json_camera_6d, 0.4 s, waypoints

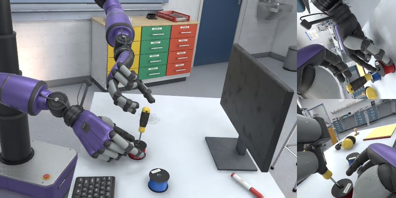R -56 182 1159, 77 43 48, 35 34 -87, 66, tips 26 20 217, 26 149 219, 11 75 122, -18 72 107, -38 70 97. L -29 13 1170, 66 67 -34, 64 -27 72, 76, tips 26 -31 218, 42 -133 219, 11 -133 219, -18 -70 116, -38 -68 104. Camera 722, 8 -90 -44
{"right": {"position": [-0.056, 0.182, 1.159], "rotation": [0.541, -0.833, -0.113, 0.347, 0.344, -0.872], "gripper": 0.066, "thumb": [0.026, 0.020, 0.217], "index": [0.026, 0.149, 0.219], "middle": [0.011, 0.075, 0.122], "ring": [-0.018, 0.072, 0.107], "little": [-0.038, 0.070, 0.097]}, "left": {"position": [-0.029, 0.013, 1.170], "rotation": [-0.386, 0.695, 0.607, 0.640, -0.271, 0.718], "gripper": 0.076, "thumb": [0.026, -0.031, 0.218], "index": [0.042, -0.133, 0.219], "middle": [0.011, -0.133, 0.219], "ring": [-0.018, -0.070, 0.116], "little": [-0.038, -0.068, 0.104]}}

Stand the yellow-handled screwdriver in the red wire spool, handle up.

{"right": {"position": [-0.103, 0.144, 1.123], "rotation": [0.535, -0.837, -0.112, 0.351, 0.341, -0.872], "gripper": 0.070, "thumb": [0.026, 0.016, 0.217], "index": [0.026, 0.147, 0.219], "middle": [0.011, 0.076, 0.129], "ring": [-0.018, 0.071, 0.115], "little": [-0.036, 0.068, 0.104]}, "left": {"position": [-0.002, -0.028, 1.207], "rotation": [-0.377, 0.702, 0.604, 0.648, -0.266, 0.714], "gripper": 0.076, "thumb": [0.026, -0.031, 0.218], "index": [0.042, -0.133, 0.219], "middle": [0.011, -0.134, 0.219], "ring": [-0.018, -0.070, 0.116], "little": [-0.037, -0.068, 0.104]}}
